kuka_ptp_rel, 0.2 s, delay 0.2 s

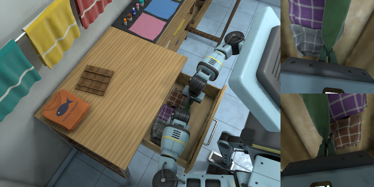R joints 97 34 -93 111 65 -83 -9, 419 -118 697, -1 0 -100, 100 -2 -1, 6. L joints 96 29 -93 109 64 -83 -9, 420 88 696, 0 -1 -100, -100 1 0, 7. Torso joints 349. Base. Camera 393 494 1811, 25 -41 -88, -87 -49 -2

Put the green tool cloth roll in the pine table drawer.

R: PTP_REL {A1 -1.05, A2 -0.28, A3 -0.53, A4 -1.05, A5 -1.16, A6 0.97, A7 -0.33}
R: GRIP(5.9)
L: PTP_REL {A1 -1.01, A2 -0.27, A3 -0.51, A4 -1.14, A5 -1.09, A6 0.96, A7 -0.44}
L: GRIP(5.7)
